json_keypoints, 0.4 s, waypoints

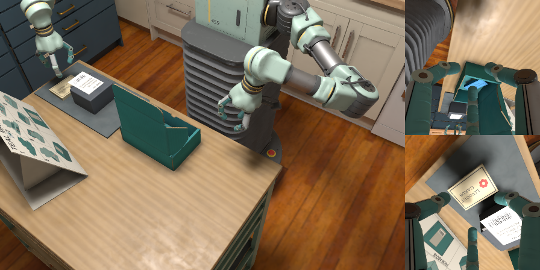R 512 -472 123, 0 0 -100, -38 93 0, 77, tips 0 -47 147, 40 23 146, -40 23 147. L 409 235 182, 9 -24 -97, 65 75 -13, 44, tips 0 30 146, 26 -15 147, -26 -15 146. Base. Camera 1082 609 1031, -51 -38 -77, -58 81 -1
{"right": {"points": [511.4, -472.3, 242.6, 530.0, -516.5, 122.4, 493.4, -426.9, 122.7], "thumb": [0.0, -46.7, 146.6], "index": [40.4, 22.7, 146.3], "middle": [-39.9, 23.2, 146.8]}, "left": {"points": [398.3, 264.1, 298.4, 429.7, 259.3, 178.3, 388.1, 211.0, 186.6], "thumb": [0.0, 30.1, 146.5], "index": [26.0, -15.2, 146.6], "middle": [-26.3, -14.8, 146.3]}, "base": [0.0, 0.0, 0.000]}

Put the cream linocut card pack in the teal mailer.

{"right": {"points": [510.9, -470.9, 230.6, 536.2, -530.8, 110.6, 486.6, -410.7, 110.6], "thumb": [0.0, -66.3, 146.6], "index": [56.8, 33.0, 146.3], "middle": [-57.4, 33.0, 146.9]}, "left": {"points": [398.2, 264.4, 298.4, 429.8, 259.8, 178.2, 387.8, 211.1, 186.6], "index": [26.5, -14.7, 146.5], "middle": [-26.3, -14.9, 146.2]}}
